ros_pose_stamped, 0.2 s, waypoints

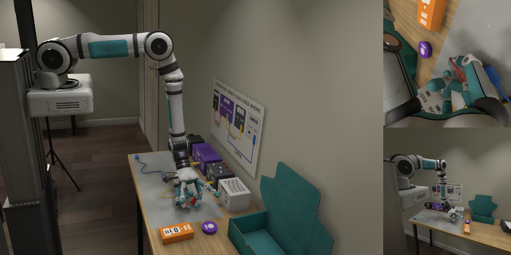R 505 -249 30, 7 -67 -74, 52 66 -54, 91, tips 0 -124 124, 15 -4 144, -12 -17 93, -10 13 144, -111 -36 130. Base. Camera 178 -1149 745, 30 88 -37, 95 -30 5
pose: {position: {x: 0.5049, y: -0.2485, z: 0.0298}, orientation: {x: 0.242, y: 0.902, z: -0.335, w: 0.129}}
gripper: {position: 0.0912}
thumb: {thumb_x: 0.0000, thumb_y: -0.1239, thumb_z: 0.1236}
index: {index_x: 0.0154, index_y: -0.0039, index_z: 0.1437}
middle: {middle_x: -0.0120, middle_y: -0.0167, middle_z: 0.0934}
ring: {ring_x: -0.0096, ring_y: 0.0133, ring_z: 0.1439}
little: {little_x: -0.1110, little_y: -0.0361, little_z: 0.1296}
base: {forward: 0.0000, left: 0.0000, turn_left: 0.000}

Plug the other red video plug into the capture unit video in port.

pose: {position: {x: 0.5051, y: -0.2488, z: 0.0297}, orientation: {x: 0.241, y: 0.902, z: -0.335, w: 0.129}}
gripper: {position: 0.0975}
thumb: {thumb_x: 0.0000, thumb_y: -0.1252, thumb_z: 0.1233}
index: {index_x: 0.0254, index_y: -0.0079, index_z: 0.1467}
ring: {ring_x: -0.0148, ring_y: 0.0205, ring_z: 0.1472}
little: {little_x: -0.1117, little_y: -0.0364, little_z: 0.1289}
base: {forward: 0.0001, left: 0.0000, turn_left: 0.000}
